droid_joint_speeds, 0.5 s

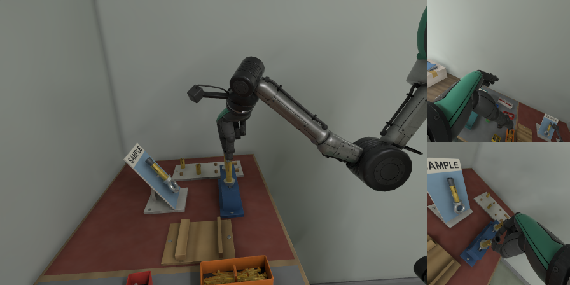R joints 27 1 6 108 -41 -113 51, 469 -359 155, 1 -1 -100, 18 -98 1, 5, tips 15 32 125, 16 60 126, 6 44 70, -10 42 62, -21 41 55. L joints 100 52 -38 131 71 -102 117, 393 118 569, 49 -63 -60, -82 -56 -8, 96, tips 15 12 123, 21 -106 124, 4 -106 125, -13 -107 122, -28 -104 102. Torso joints 308. Base. Camera 532 255 398, -4 -94 -33, -100 7 -7

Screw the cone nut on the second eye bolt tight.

[0.00, 0.00, 0.00, 0.00, 0.00, 0.00, 0.00, 0.91, -0.025, -0.027, 0.007, 0.016, 0.025, 0.006, 0.000, 0.000, 0.000, 0.000, 0.000, 0.000, 0.000, 0.000, 0.000, 0.00, 0.00, 0.00, 0.00, 0.00, 0.00, 0.00, 0.00, 0.000, 0.000, 0.000, 0.000, 0.000, 0.000, 0.000, 0.000, 0.000, 0.000, 0.000, 0.000, 0.000, 0.000, 0.000, 0.000, 0.000, 0.000, 0.000]
